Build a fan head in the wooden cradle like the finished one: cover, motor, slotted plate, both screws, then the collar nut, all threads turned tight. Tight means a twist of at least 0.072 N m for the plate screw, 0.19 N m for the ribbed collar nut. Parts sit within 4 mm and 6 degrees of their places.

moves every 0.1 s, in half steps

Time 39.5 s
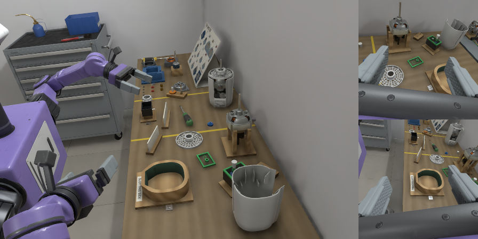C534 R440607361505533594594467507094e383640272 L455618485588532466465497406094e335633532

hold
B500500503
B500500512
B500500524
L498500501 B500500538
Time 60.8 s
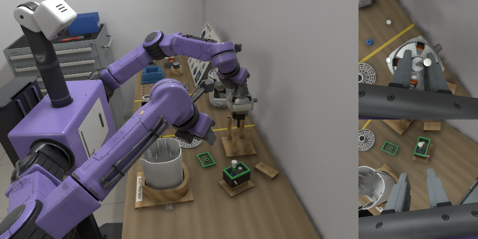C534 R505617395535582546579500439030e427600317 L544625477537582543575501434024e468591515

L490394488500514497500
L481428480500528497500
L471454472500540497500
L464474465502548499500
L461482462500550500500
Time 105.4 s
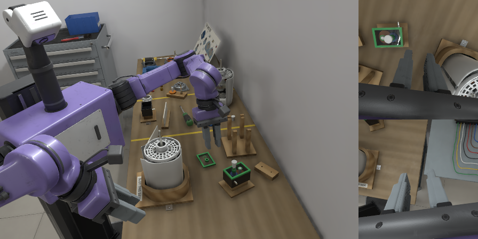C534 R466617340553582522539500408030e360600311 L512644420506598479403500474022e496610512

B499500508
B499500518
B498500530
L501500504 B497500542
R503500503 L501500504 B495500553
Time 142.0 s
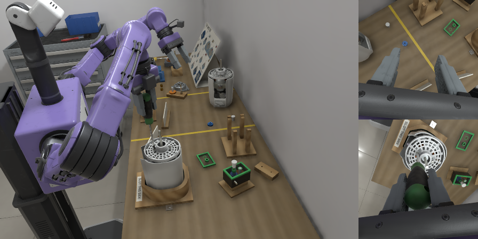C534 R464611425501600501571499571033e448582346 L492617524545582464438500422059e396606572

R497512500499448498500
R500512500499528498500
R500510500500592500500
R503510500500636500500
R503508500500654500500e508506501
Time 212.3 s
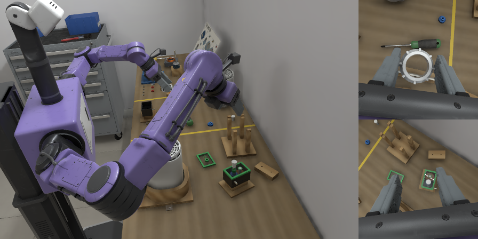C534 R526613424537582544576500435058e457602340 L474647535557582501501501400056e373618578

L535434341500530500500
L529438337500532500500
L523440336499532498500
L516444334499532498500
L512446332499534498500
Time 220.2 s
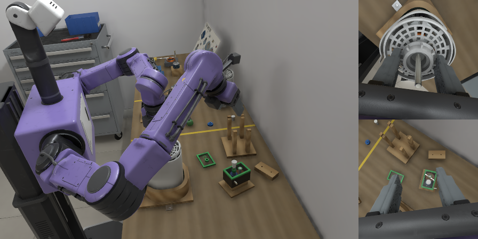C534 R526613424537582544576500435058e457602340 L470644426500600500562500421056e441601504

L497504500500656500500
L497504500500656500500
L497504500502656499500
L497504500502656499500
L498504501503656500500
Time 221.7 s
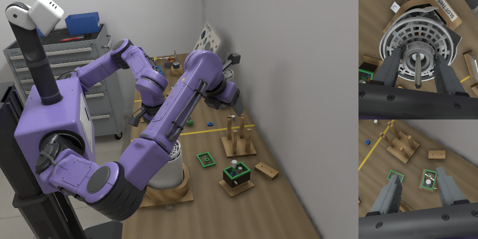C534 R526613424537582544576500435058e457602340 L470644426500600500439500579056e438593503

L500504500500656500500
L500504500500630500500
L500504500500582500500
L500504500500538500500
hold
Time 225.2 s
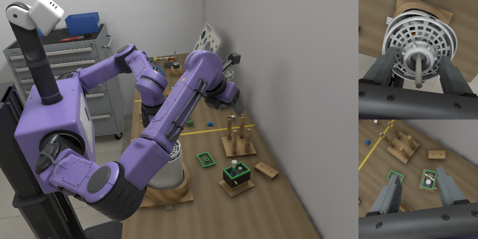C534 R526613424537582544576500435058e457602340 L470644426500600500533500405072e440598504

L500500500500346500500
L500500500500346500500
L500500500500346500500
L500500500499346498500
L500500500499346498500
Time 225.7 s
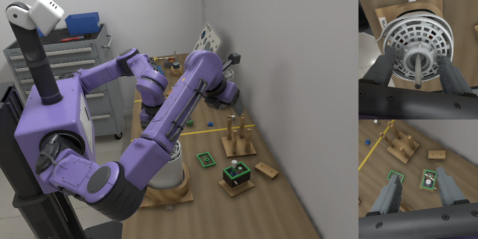C534 R526613424537582544576500435058e457602340 L470644426500600500597500474072e442602504

L498500501500346500500
L498500501500348500500
L500500500500384500500
L499500498500432500460
L500500500500474500460
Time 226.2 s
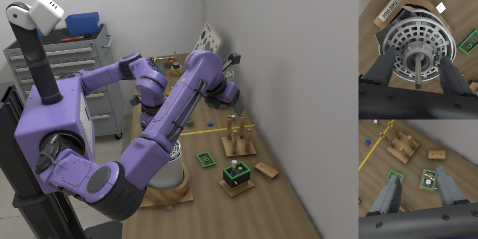C534 R526613424537582544576500435058e457602340 L470644426500600500572499569071e443606504

L500500500500494500460
L500500500500500500490
L500500500500504500490
L500502500500540500490
L500504500500586500500
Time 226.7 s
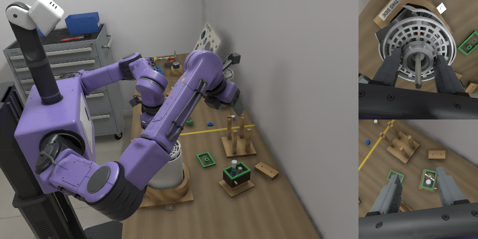C534 R526613424537582544576500435058e457602340 L470644426500600500576500565056e443606503

L500504500500628500500
L500504500500648500500
L500504500500654500500
L498504501500656500500
L498504501500656500500
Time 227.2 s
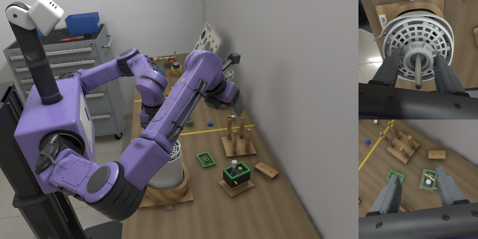C534 R526613424537582544576500435058e457602340 L470645426500600500595499469056e442602504

L498504501501656502500
L500504500501654502500
L500504500502654499500
L498504501502656499500
L500504500502656499500
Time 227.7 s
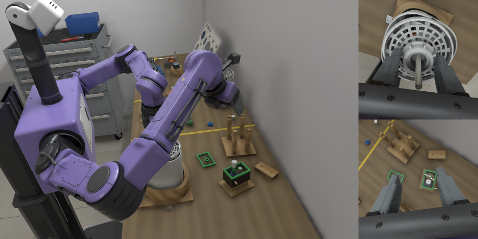C534 R526613424537582544576500435058e457602340 L470645426501600500517500401056e440598504

L498504501503656500500
L498504501503656500500
L498504501503656500500
L498504501503656500500
L498504501502656499500
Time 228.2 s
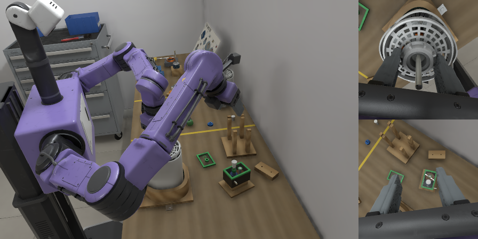C534 R526613424537582544576500435058e457602340 L470645426500600500420500440056e439595504

L500504500502654499500
L500504500502656499500
L500504500502656499500
L500504500502656499500
L500504500502656499500
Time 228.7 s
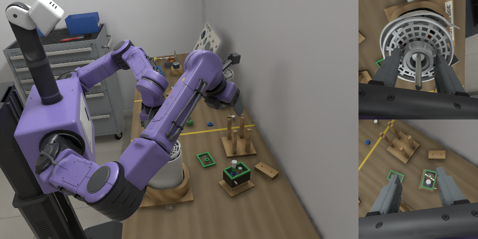C534 R526613424537582544576500435058e457602340 L470645426500600500409500542056e438593504

L500504500500656500500
L500504500500656500500
L500504500500656500500
L500504500500652500500
L500504500500616500500
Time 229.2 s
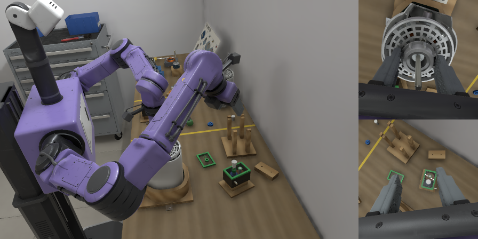C534 R526613424537582544576500435058e457602340 L470645426500600500494500600056e438592503

L500504500500568500500
L500504500500528500500
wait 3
L500500500
hold
hold
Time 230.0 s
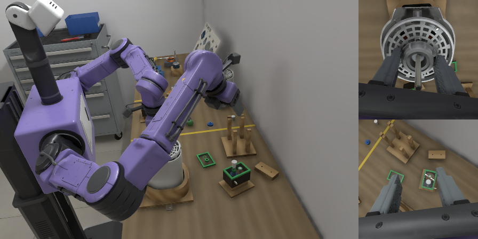C534 R526613424537582544576500435058e457602340 L470645426500600500515500599056e437592503

hold
L500500500500500500516
hold
hold
hold
L500500500500490500500
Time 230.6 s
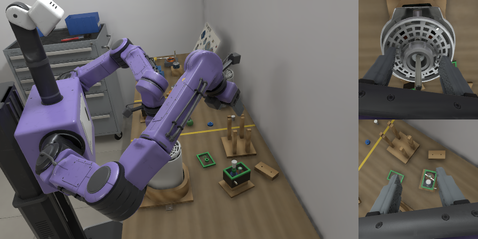C534 R526613424537582544576500435058e457602340 L470645426500600500515500599072e437592503

L498500501500448500500
L498502501499404498500
L498500501499368498500
L500500500499356498500
L500498500500352500500
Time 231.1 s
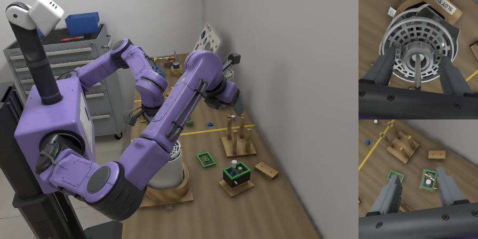C534 R526613424537582544576500435058e457602340 L470645426501600500446500584072e438592504

L500500500498352501500
L500500500500352500500
L500500500499352498500
L500498500500350500500
L498498501500350500500
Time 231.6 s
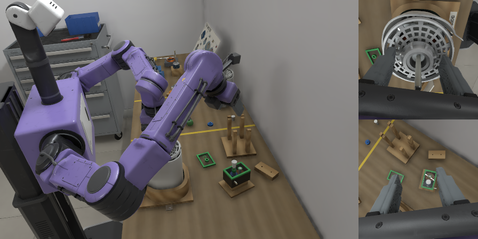C534 R526613424537582544576500435058e457602340 L470645426500600500400500495072e438594504

L498500501500350500500
L500500500499352498500
L500500500499352498500
L500500500499352498500
L500500500500352500500
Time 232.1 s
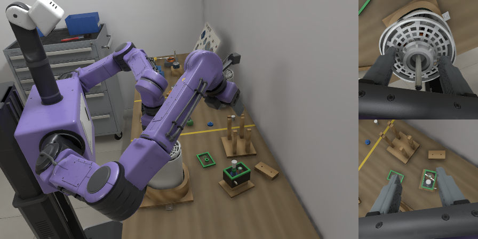C534 R526613424537582544576500435058e457602340 L470645426500600500454500411072e439596504

L500500500500352500500
L500500500500352500500
L498500501500350500500
L498500501500350500500
L498500501500350500500
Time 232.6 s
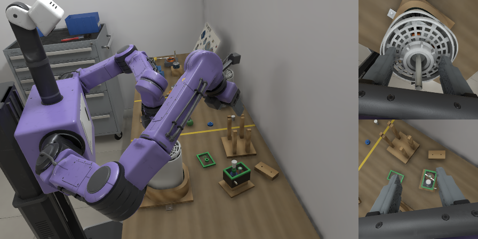C534 R526613424537582544576500435058e457602340 L470645426500600500555500416072e440598504

L500500500500352500500
L500500500500352500500
L500500500499352498500
L500500500500362500500
L500500500500402500500
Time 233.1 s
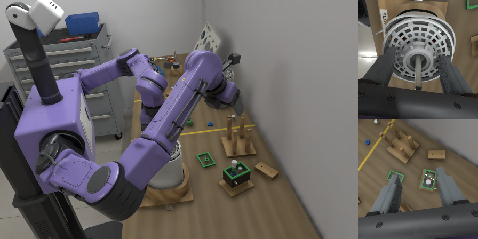C534 R526613424537582544576500435058e457602340 L470645426500600500600500503072e442602504

L500500500500448500460
L500500500500482500460
L498500501500496500460
L500500500500500500490
L500500500500512500490
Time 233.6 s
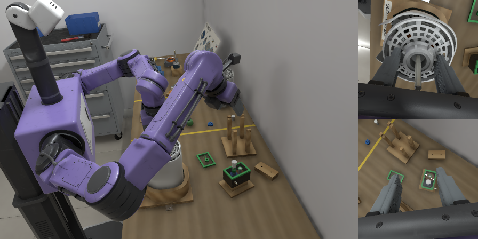C534 R526613424537582544576500435058e457602340 L470645426500600500599500517057e442602504

L500502500500550500490
L500504500500594500500
L500504500500628500500
L498504501500640500500
L498504501500644500500
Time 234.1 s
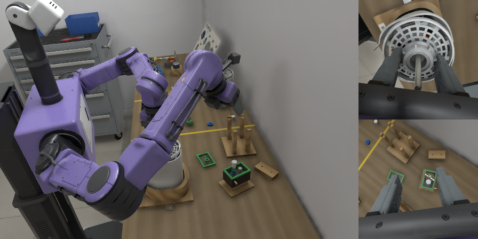C534 R526613424537582544576500435058e457602340 L470645426500600500591500459057e441600504

L498504501500644500500
L498504501500646500500
L498504501500646500500
L498504501500646500500
L498504501500646500500
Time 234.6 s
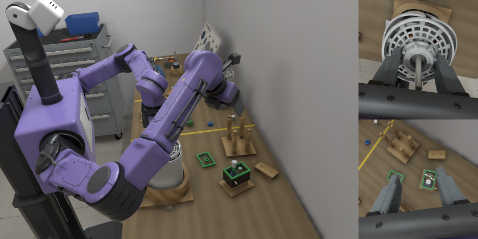C534 R526613424537582544576500435058e457602340 L470645426500600500502500400057e440597504

L498504501500646500500
L498506501500646500500
L498508501502648499500
L498510501502652499500
L498514501502654499500
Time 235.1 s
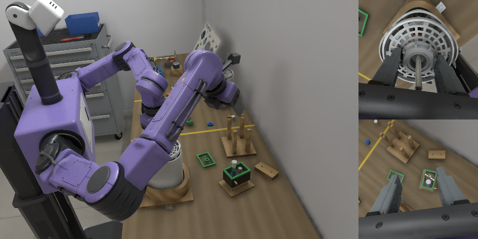C534 R526613424537582544576500435058e457602340 L470645426500600500415500447057e439595504

L498516501503656500500
L498520501503656500500
L498522501503648500500
L498522501501620502500
L498524501501590502500
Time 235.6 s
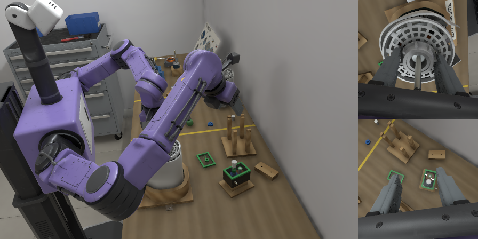C534 R525613424537582544576500435058e457602340 L470646426501600500410501543057e438593504

L498522501501566502500
L498522501501558502500
L498520501501554502500
L498520501501554502500
L500520503501554502500
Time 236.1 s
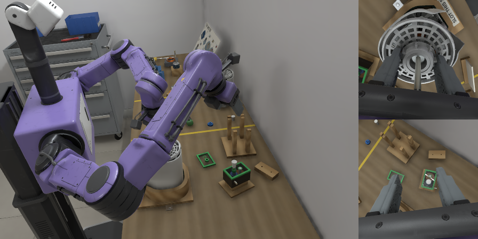C534 R525613424537582544576500435058e457602340 L470646426501600499433501574056e438593504

L500520503501550502500
L500520503501536502500
hold
hold
hold
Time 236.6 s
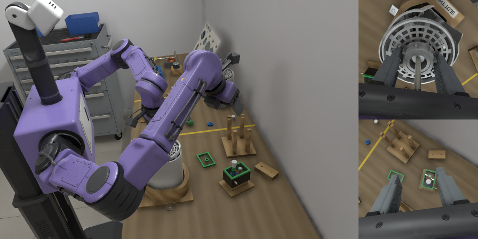C534 R525613424537582544576500435058e457602340 L470646426501600499448501585056e438593504

L498518501
L498508501
L498498501
L498496501501498502500
L498496501501494502500
hold
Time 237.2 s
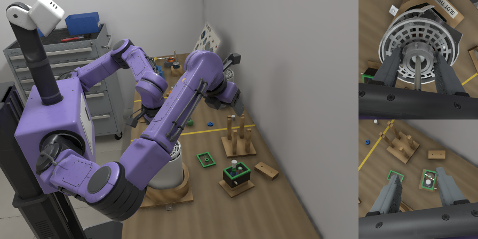C534 R526613424537582544576500435058e457602340 L470646426501600499447501585056e438593504

L498496501501494502522
L498496501
hold
hold
L500496500
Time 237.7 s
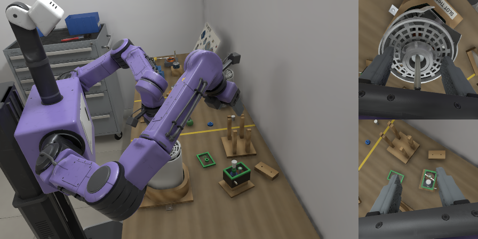C534 R526613424537582544576500435058e457602340 L470646426500600500446500584078e438592504

L500476500
L498448501
L497414503
L494390505
L485374510
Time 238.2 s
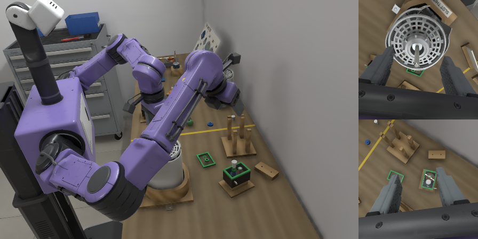C534 R526613424537582544576500435058e457602340 L469632426500600500446500584078e435587503

L476374518
L462392529
L455418537
L455448537
L466470531
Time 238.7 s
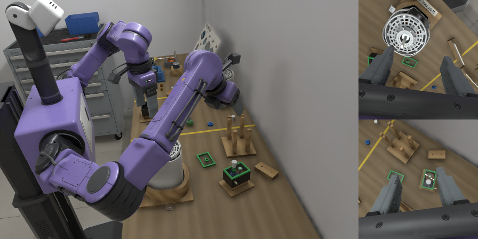C534 R526613424537582544576500435058e457602340 L462613432500600500446501584078e428577506

L478486518
hold
hold
hold
hold
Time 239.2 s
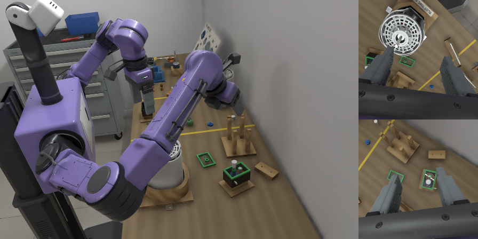C534 R526613424537582544576500435058e457602340 L460612434500600500446500584078e426576509

hold
hold
hold
hold
hold
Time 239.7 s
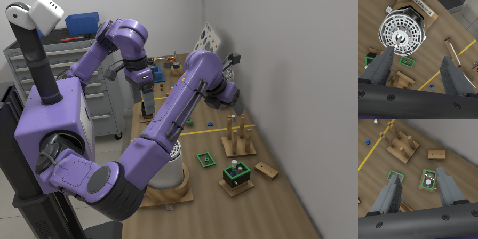C534 R526613424537582544576500435058e457602340 L460612434500600500446500584078e426576509

done
